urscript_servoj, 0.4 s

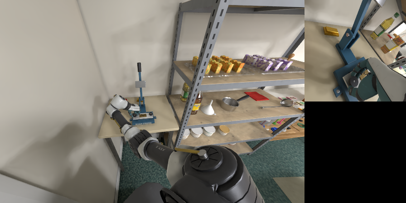R joints 45 3 51 -35 -97 90, 573 -361 59, 1 1 -100, -10 -100 -1, 25, tips 15 26 124, 24 66 125, 6 67 125, -10 40 66, -21 40 59. Torso joints 393. Base. Head -44 38. Camera 62 -63 658, 56 -54 -62, -69 -72 1
servoj([0.7862, 0.0459, 0.8974, -0.6083, -1.6843, 1.5725])
rq_move(187)
set_thumb([0.015, 0.026, 0.124])
set_index([0.024, 0.066, 0.125])
set_middle([0.006, 0.067, 0.125])
set_ring([-0.010, 0.040, 0.066])
set_little([-0.021, 0.040, 0.059])
set_torso([0.393])
set_base([0.000, 0.000, 0.0000])
set_head([-0.7636, 0.6625])

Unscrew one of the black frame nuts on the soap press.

servoj([0.7446, 0.0477, 0.9743, -0.6101, -1.6591, 1.4739])
rq_move(213)
set_thumb([0.016, 0.034, 0.122])
set_index([0.023, 0.061, 0.124])
set_middle([0.006, 0.063, 0.124])
set_ring([-0.010, 0.040, 0.065])
set_little([-0.021, 0.040, 0.058])
